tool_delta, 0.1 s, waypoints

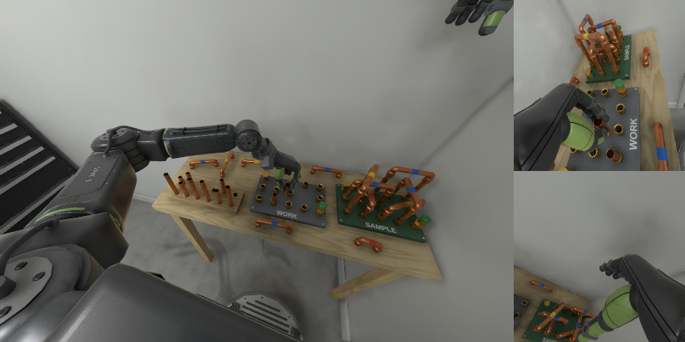R 341 38 362, 0 100 -1, 36 0 93, 96, tips 15 -12 123, 21 106 124, 4 106 125, -13 107 122, -28 104 102. L 98 446 338, 9 98 -19, -96 3 -27, 6, tips 15 -35 124, 24 -55 126, 5 -58 125, -10 -42 56, -22 -42 51. Base. Camera 560, 0 74 68, 100 0 0

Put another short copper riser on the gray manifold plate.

R500500500 L503483533500500500494t502485495i498508497m500507497r500501501l501502501 B500500500
